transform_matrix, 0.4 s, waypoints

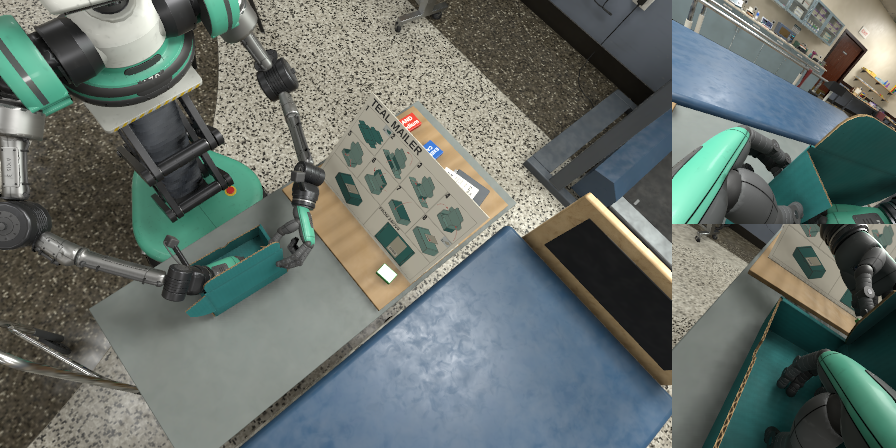R 517 -105 17, -5 3 -100, 21 98 2, 43, tips 14 20 124, 24 79 125, 6 77 125, -10 40 66, -21 39 59. L 586 0 133, 3 -94 -34, -100 -4 1, 28, tips 14 -21 124, 24 -63 126, 6 -65 126, -10 -40 66, -21 -39 60. Base. Camera 842 -185 1141, -21 32 -92, 64 76 12
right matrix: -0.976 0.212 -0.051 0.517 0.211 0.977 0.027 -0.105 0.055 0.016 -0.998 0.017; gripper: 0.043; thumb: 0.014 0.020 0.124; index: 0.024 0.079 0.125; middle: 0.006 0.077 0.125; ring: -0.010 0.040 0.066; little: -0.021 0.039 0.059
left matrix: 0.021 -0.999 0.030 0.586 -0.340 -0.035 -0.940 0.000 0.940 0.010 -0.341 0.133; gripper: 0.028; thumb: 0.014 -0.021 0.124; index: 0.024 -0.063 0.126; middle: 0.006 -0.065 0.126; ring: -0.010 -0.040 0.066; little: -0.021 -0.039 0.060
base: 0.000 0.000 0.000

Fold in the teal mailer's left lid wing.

right matrix: -0.975 0.212 -0.069 0.515 0.212 0.977 0.017 -0.108 0.071 0.002 -0.998 0.001; gripper: 0.056; thumb: 0.016 0.012 0.126; index: 0.023 0.080 0.125; middle: 0.005 0.089 0.129
left matrix: 0.023 -0.999 0.026 0.598 -0.348 -0.032 -0.937 -0.005 0.937 0.012 -0.349 0.135; gripper: 0.007; thumb: 0.016 -0.030 0.123; index: 0.023 -0.057 0.124; middle: 0.006 -0.061 0.124; ring: -0.010 -0.040 0.064; little: -0.021 -0.039 0.058
base: -0.001 0.000 0.000
